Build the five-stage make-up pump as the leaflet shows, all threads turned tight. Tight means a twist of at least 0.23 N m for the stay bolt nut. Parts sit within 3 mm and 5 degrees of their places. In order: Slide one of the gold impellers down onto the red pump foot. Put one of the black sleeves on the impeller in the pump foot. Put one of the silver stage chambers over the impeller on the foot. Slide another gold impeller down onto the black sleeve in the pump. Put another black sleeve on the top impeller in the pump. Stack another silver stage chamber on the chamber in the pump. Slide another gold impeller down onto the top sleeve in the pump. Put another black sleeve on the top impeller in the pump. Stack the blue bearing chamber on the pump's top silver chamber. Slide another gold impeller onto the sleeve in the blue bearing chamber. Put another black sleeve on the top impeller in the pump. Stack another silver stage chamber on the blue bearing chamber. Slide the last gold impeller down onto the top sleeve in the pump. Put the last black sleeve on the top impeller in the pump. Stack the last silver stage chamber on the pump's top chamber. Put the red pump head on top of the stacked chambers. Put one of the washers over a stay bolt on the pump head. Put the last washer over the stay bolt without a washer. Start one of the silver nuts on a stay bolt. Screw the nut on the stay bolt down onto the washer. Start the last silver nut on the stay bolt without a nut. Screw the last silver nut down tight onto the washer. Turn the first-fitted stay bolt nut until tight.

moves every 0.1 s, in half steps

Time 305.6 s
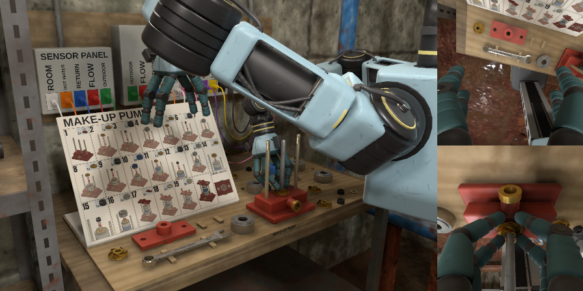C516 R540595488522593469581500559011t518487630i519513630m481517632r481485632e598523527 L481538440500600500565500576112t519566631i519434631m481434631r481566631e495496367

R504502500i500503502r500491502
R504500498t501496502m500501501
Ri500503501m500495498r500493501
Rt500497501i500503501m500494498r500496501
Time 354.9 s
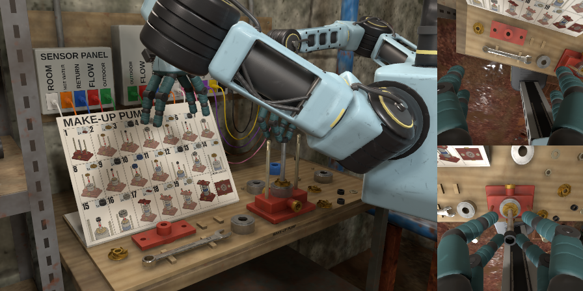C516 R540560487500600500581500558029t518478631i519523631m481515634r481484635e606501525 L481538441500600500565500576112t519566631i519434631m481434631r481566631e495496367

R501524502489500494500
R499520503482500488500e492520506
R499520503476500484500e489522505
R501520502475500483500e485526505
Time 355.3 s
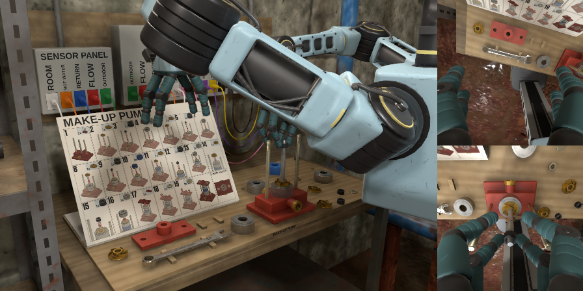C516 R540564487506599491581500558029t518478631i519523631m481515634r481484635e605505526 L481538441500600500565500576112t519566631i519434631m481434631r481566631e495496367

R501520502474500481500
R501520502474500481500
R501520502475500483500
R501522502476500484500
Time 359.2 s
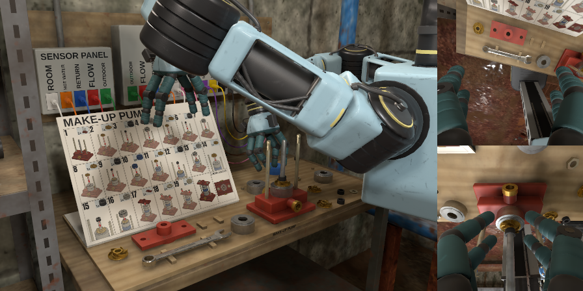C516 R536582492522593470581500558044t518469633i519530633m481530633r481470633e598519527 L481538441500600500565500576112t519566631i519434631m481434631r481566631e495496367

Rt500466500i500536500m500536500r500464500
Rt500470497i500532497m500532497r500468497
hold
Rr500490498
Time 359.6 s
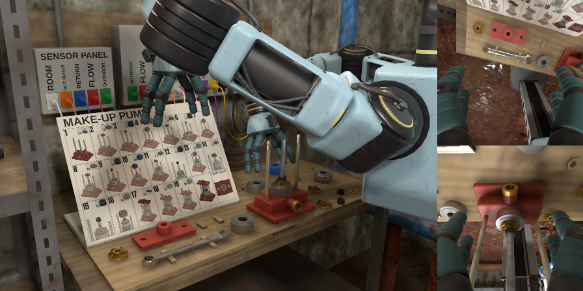C516 R536582492522593470581500558111t518436631i519564632m481564632r481436631e598519527 L481538441500600500565500576112t519566631i519434631m481434631r481566631e495496367

Rr500496499
Rt500499500
R510502509498502501500t500512500i500489500m500489500r500512500e508496503
R525506526497506499500m500488500
R545510552497508497500t500511500i500489500m500489500r500511500
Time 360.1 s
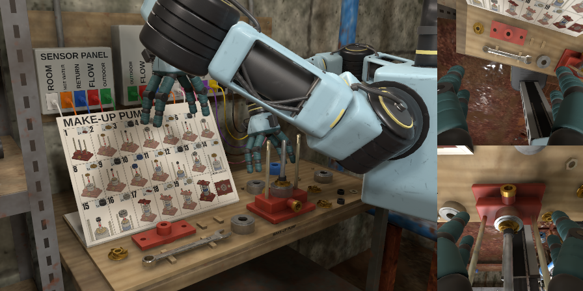C516 R537582494521593469582500557099t518443632i519558632m481559632r481442632e600518528 L481538441500600500565500576112t519566631i519434631m481434631r481566631e495496367

R569514577494510496500t500510499i500490499m500490499r500510499
R586518596491510495500t500511497i500490499m500490499r500511499
R597522602490508493500t500511494i500490497m500489497r500511496
R600524605490506493500t500515485i500489490m500489490r500512488
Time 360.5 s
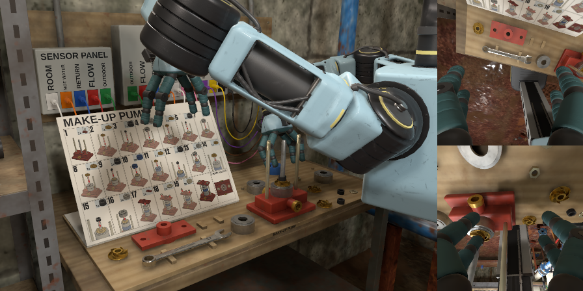C516 R547584506521591465585501553077t518455630i519548631m481548631r481452631e613521533 L481538441500600500565500576112t519566631i519434631m481434631r481566631e495496367

R602524604490504493500t500516483i500485484m500485484r500517482e582514517
R601524606490504493500t500513486i500484483m500485483r500515484
R601524606490504493500t500509491i500487487m500487487r500512488
R599530603490504491500t500503497i500491491m500491491r500509493
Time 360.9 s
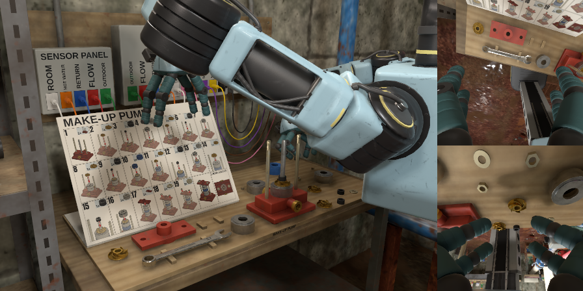C516 R566589525523588458587501550040t518473612i519529614m481530614r481471613e627524536 L481537441500600500565500576112t519566631i519434631m481434631r481566631e495496367

R596540595490506491500t500502498i500494495m500493495r500502497
R580548578492504492500t500502499i500498498m500498498r500502498
R559550555496504495500i500498499m500498499r500502499
R536542532t500504498i500494497m500494497r500507497
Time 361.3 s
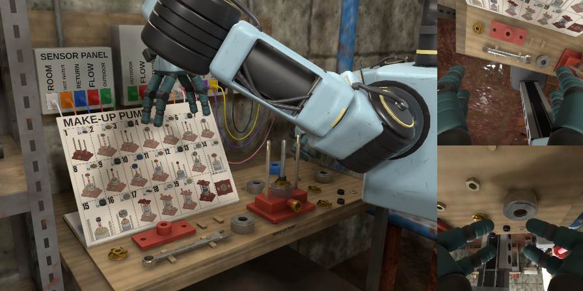C516 R579595538525584452588501547033t519476610i519525610m481524610r481475610e634528536 L481537441500600500565500576112t519566631i519434631m481434631r481566631e495496367

R517526514499500498500t500501499i500498499m500499499r500502499
R506510504
hold
hold
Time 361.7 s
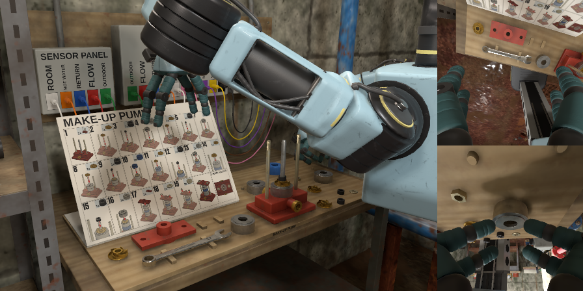C516 R582599541526584451588500547029t518477609i519522609m481523609r481478609e634529536 L481537441500600500565500576112t519566631i519434631m481434631r481566631e495496367

Ri500501500
Rm500493504r500507504
hold
Rm500493504r500507504
Rm500495504r500504504
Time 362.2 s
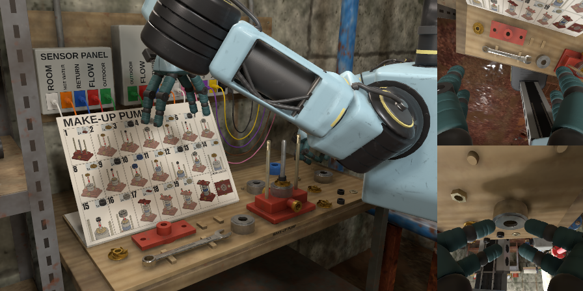C516 R582599541526584452588500547030t518477609i519523609m481517612r481483613e634529536 L481537441500600500565500576112t519566631i519434631m481434631r481566631e495496367

Rm500498504r500501504
Rm500500505r500499505
Rm500503505r500497505
Rm500504505r500496505
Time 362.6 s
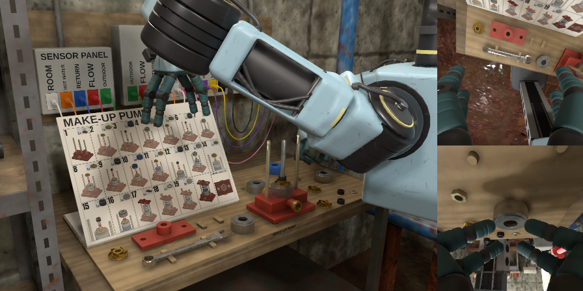C516 R582599541526584452588500547030t518477609i519523609m481516617r481484617e634529536 L481537441500600500565500576112t519566631i519434631m481434631r481566631e495496367

Rm500505505r500495505
Rm500505505r500495505
Rm500505504r500495504
Rm500506504r500494504
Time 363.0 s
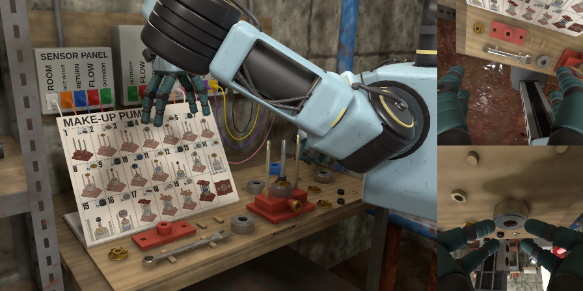C516 R582599541526584452588500547030t518477609i519523609m481522623r481478623e634529536 L481537441500600500565500576112t519566631i519434631m481434631r481566631e495496367

Rm500506504r500494504
Rm500506504r500494504
Rm500506503r500494503
R503506497m500506503r500494503
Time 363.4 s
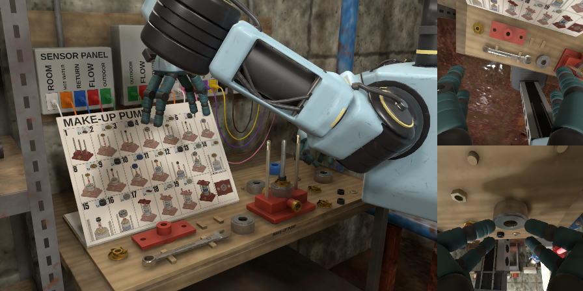C516 R582599541526584452588500547030t518477609i519523609m481529628r481471628e634529536 L481537441500600500565500576112t519566631i519434631m481434631r481566631e495496367

R503516497m500507503r500494503
R504528494m500506503r500494503
R502536495m500505502
R503538497
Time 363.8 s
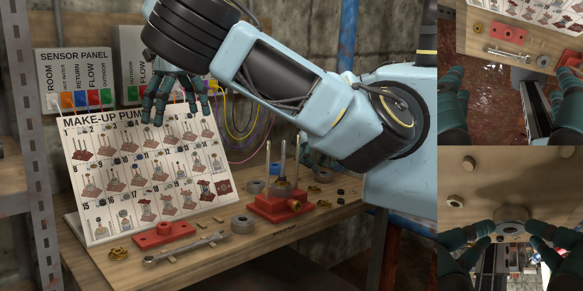C516 R582603541526584451588500547030t518477609i519523609m481536631r481464631e633531536 L481537441500600500565500576112t519566631i519434631m481434631r481566631e495496367

R501536497r500499500
R501526497
R501516497
hold
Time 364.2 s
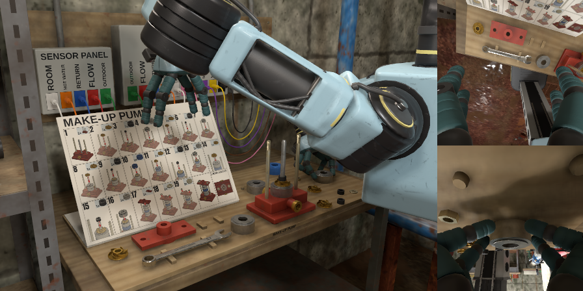C516 R582608541526584451588500547030t518477609i519523609m481537631r481463631e632533536 L481537441500600500565500576112t519566631i519434631m481434631r481566631e495496367

hold
hold
Rm500493500r500508500
Rm500485500r500514500
hold
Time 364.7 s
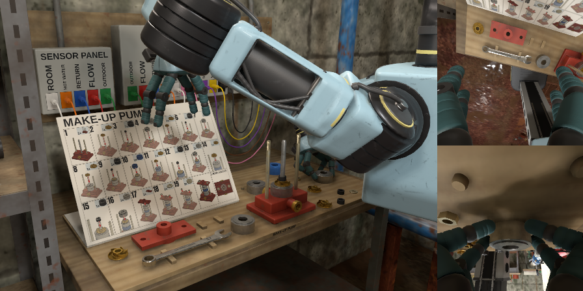C516 R582609541526584452588500547030t518477609i519523609m481535631r481466631e632533536 L481537441500600500565500576112t519566631i519434631m481434631r481566631e495496367

R502498499502500499500m500483498r500516499
Rm500482497r500517498
hold
hold
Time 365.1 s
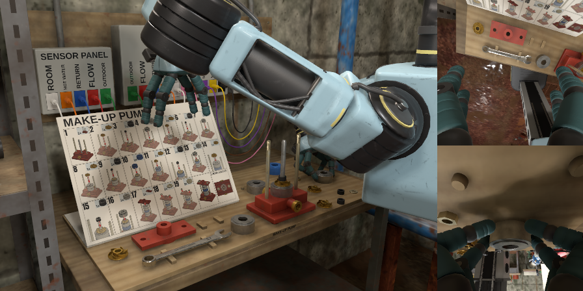C516 R582609541526584452588500547030t518477609i519523609m481534632r481467632e632533536 L481537441500600500565500576112t519566631i519434631m481434631r481566631e495496367

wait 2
R498478495
R491454489e503480501
R470428472e493468499
R449412453500498500500
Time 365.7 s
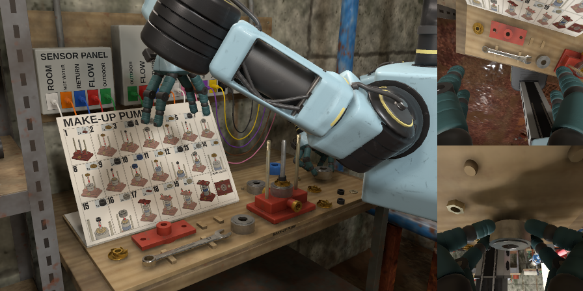C516 R581603539526584452588500547030t518477609i519523609m481534632r481467632e633530536 L481537441500600500565500576112t519566631i519434631m481434631r481566631e495496367

R429404437500496500500
R419402429498496501500
R414402424498494501500
R414402424
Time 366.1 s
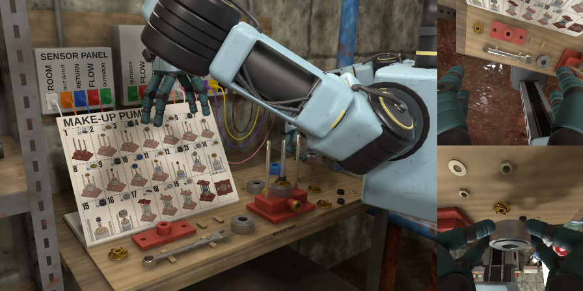C516 R568587529527584453587500549030t518477609i519523609m481534632r481467632e626525536 L481537441500600500565500576112t519566631i519434631m481434631r481566631e495496367

R414402424500496500500
R414404424498496501500e422462482
R414406422498496501500e417460475
R415406419498494501500e412460469
